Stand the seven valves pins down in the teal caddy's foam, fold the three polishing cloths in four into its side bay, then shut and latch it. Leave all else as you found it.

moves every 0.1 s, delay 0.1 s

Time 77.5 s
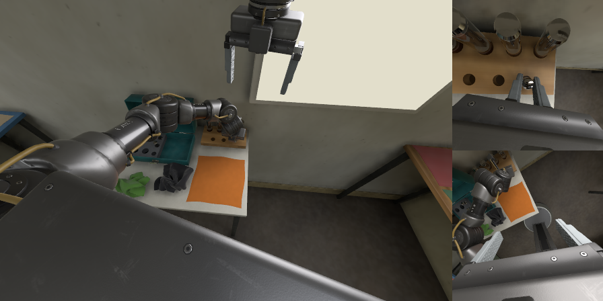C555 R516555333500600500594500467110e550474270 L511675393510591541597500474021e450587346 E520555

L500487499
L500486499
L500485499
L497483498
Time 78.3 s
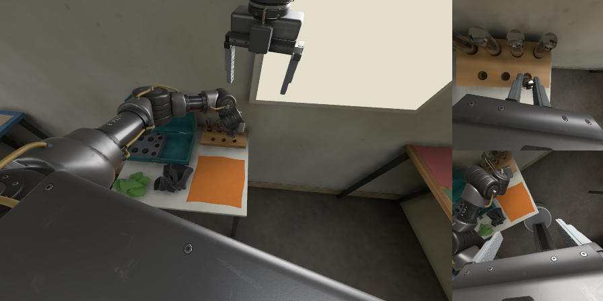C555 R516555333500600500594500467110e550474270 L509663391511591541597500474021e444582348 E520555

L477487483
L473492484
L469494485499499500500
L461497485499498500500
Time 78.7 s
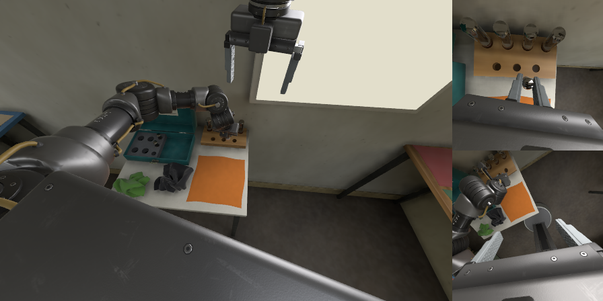C555 R516555333500600500594500467110e550474270 L500657385511590541597500474021e434579349 E520555

L454498485500497500500
L448498486500497500500
L445498487500497500500e449493488
L443498488500496500500e448491485
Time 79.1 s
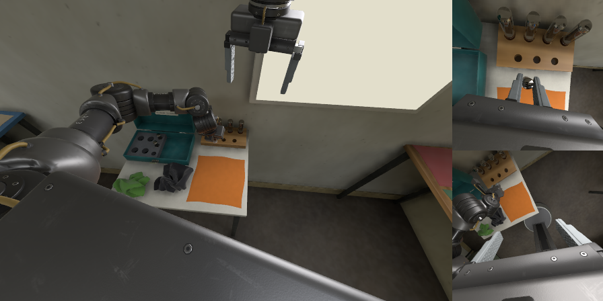C555 R516555333500600500594500467110e550474270 L483656379510591541597500478021e417578346 E520555

L442499488500496500500
L444499489499496500500
L446499491499497500500
L448500493500497500500
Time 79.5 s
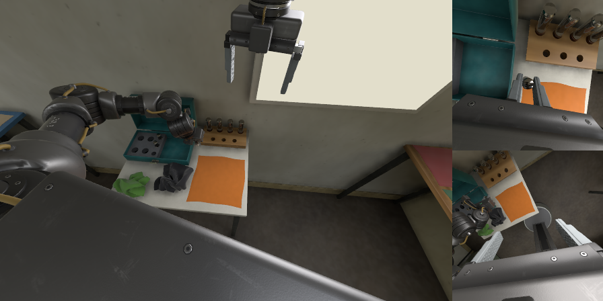C555 R516555333500600500594500467110e550474270 L461656374508591542598500483021e397575339 E520555

L448501493500497500500
L448501494500497500500
L447501495500497500500
L447502495e465484468
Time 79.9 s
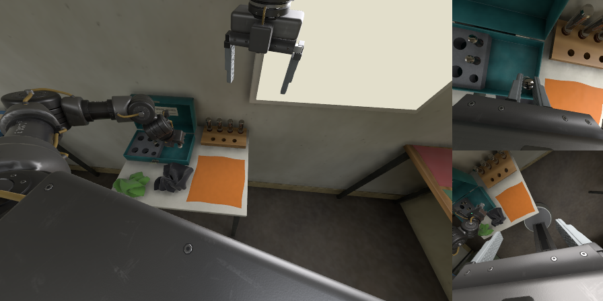C555 R516555333500600500594500467110e550474270 L441656371506591542599500487021e379572327 E520555

L449502496500498500500
L453503496500498500500
L458504497500498500500
L466504499
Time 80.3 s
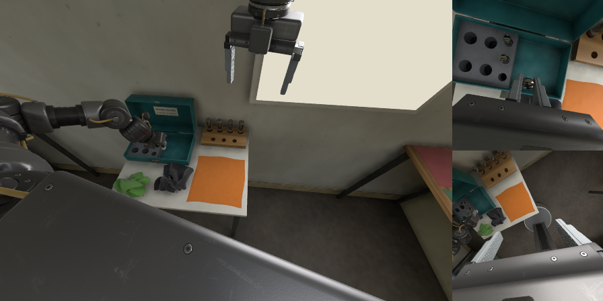C555 R516555333500600500594500467110e550474270 L421657370505591542599500490021e367566315 E520555

L475505499500499500500
L483507500
L488510500
L492512501
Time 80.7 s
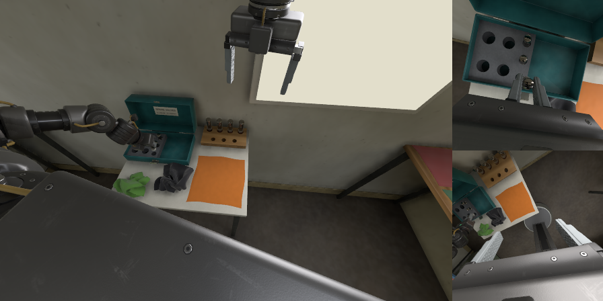C555 R516555333500600500594500467110e550474270 L409659369504591542600500491021e362564309 E520555

L494514500
L495514500
L496511500
L498506500
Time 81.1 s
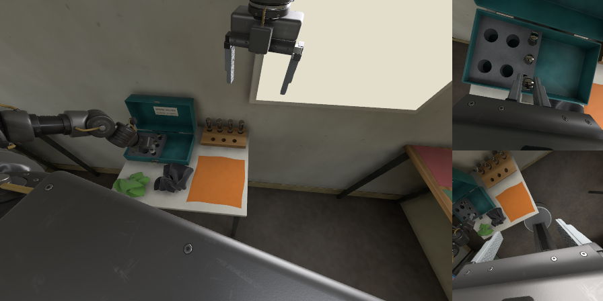C555 R516555333500600500594500467110e550474270 L407665369504591542600500491021e362565309 E520555

hold
hold
L500500500
hold
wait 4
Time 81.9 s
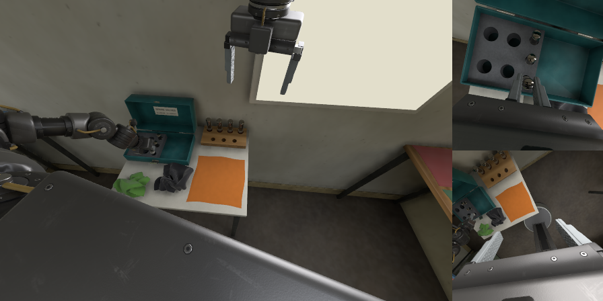C555 R516555333500600500594500467110e550474270 L406666370504591542600500491021e362566309 E520555

hold
L500502500
L500505500
L501508499
L501510499
L501511500
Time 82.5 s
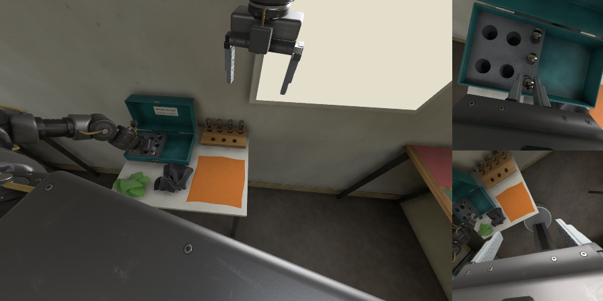C555 R516555333500600500594500467110e550474270 L406669369504591542600500491021e363567309 E520555

L500511500
L500510500
L500509499
L500508500
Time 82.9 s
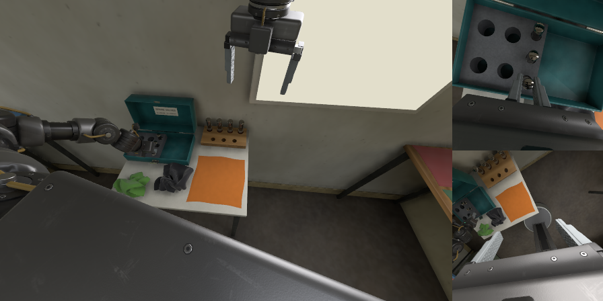C555 R516555333500600500594500467110e550474270 L406673369504591542600500491021e364569310 E520555

L501506500
hold
hold
hold
hold
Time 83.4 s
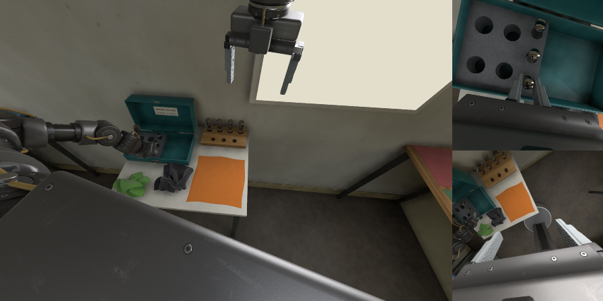C555 R516555333500600500594500467110e550474270 L406675370504591542600500491021e364571311 E520555

L500501500500500500525
hold
hold
hold
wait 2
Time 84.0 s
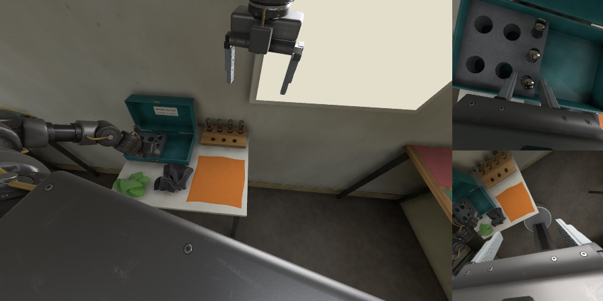C555 R516555333500600500594500467110e550474270 L406675370504591542600500491046e364571311 E520555

hold
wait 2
L500494498
L500487496
L500481494
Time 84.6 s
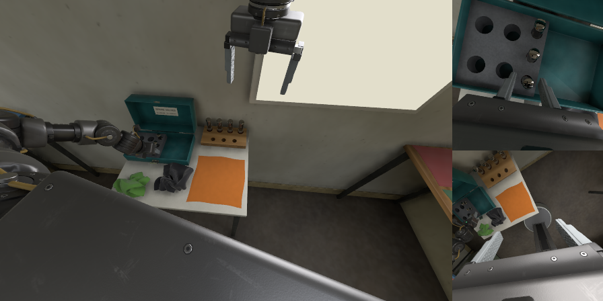C555 R516555333500600500594500467110e550474270 L406674369504591542600500491046e364571310 E520555

L499479493
L499479494
L501480496
L505481501
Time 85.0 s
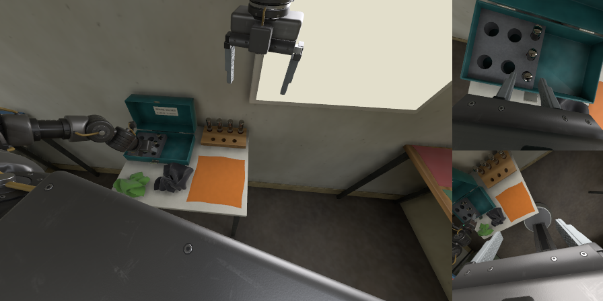C555 R516555333500600500594500467110e550474270 L406666367504591542600500491046e361566308 E520555

L510482505
L519483510
L528483513e514502520
L537484517
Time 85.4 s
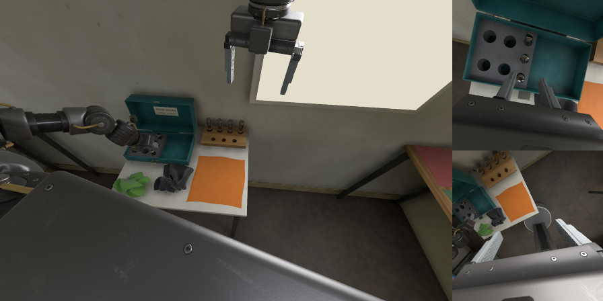C555 R516555333500600500594500467110e550474270 L411659369504591542600500491046e362564309 E520555

L541484520
L544486522
L545488522
L544491521
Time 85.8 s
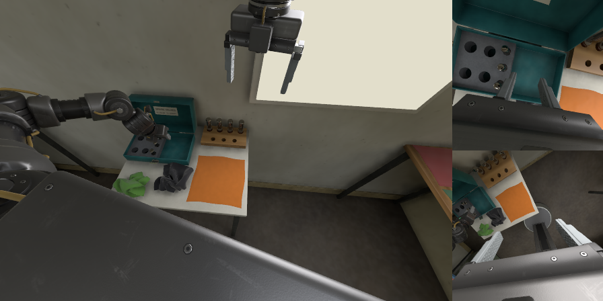C555 R516555333500600500594500467110e550474270 L427653377504591542600500491046e370566320 E520555

L543494520
L542498519
L541502518
L542505517
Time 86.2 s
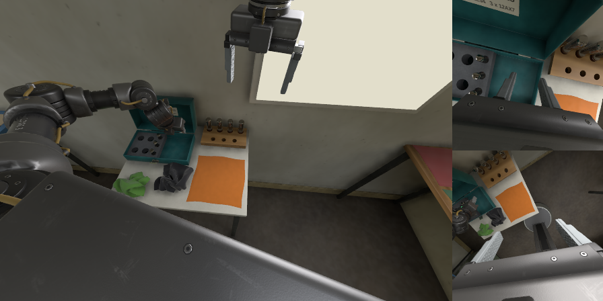C555 R516555333500600500594500467110e550474270 L443651385504591542600500491046e384570332 E520555

L544507517e542507523
L544509517
L543510517
L539511516
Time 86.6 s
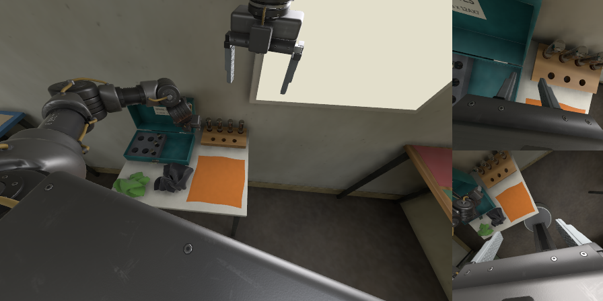C555 R516555333500600500594500467110e550474270 L460654392504591542600500491046e400573341 E520555

L534512517
L525511517
L517510516
L509509516
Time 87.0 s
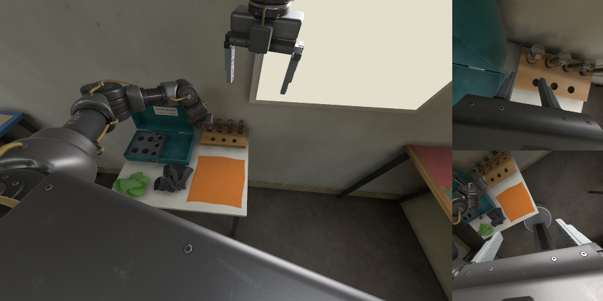C555 R516555333500600500594500467110e550474270 L472659399504591542600500491046e414577346 E520555

L504509516
L502509517
L502509517
L502509516
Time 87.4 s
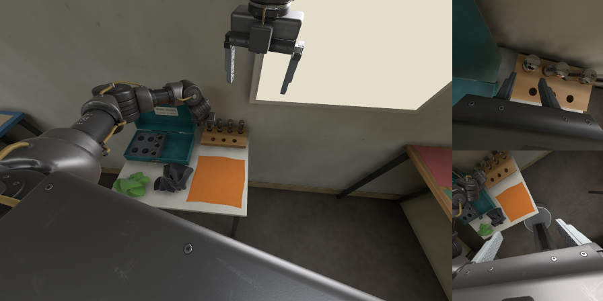C555 R516555333500600500594500467110e550474270 L474662405504591542600500491046e420579347 E520555

L501508516
L501508514
L500507513
L501506510
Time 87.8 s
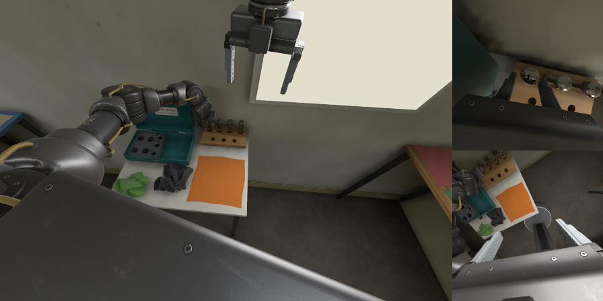C555 R516555333500600500594500467110e550474270 L474666411504591542600500491046e425581347 E520555

L501504508e509498502
hold
hold
hold
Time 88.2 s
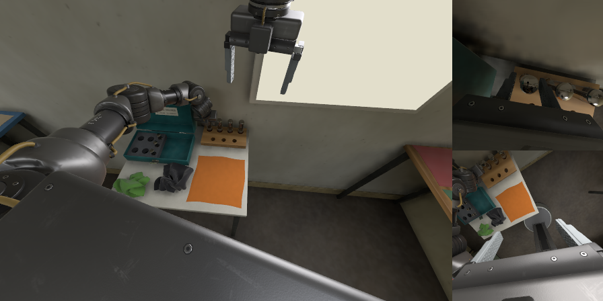C555 R516555333500600500594500467110e550474270 L475667414504591542600500491046e429580348 E520555

hold
L500500500500500500497
hold
hold
L500499500500500500497
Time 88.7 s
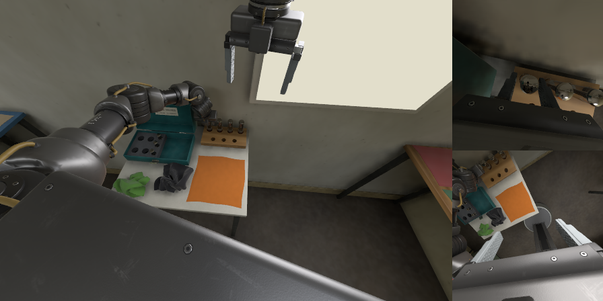C555 R516555333500600500594500467110e550474270 L475667414504591542600500491043e429580348 E520555

hold
L500499500500500500497
hold
L500500500500500500497
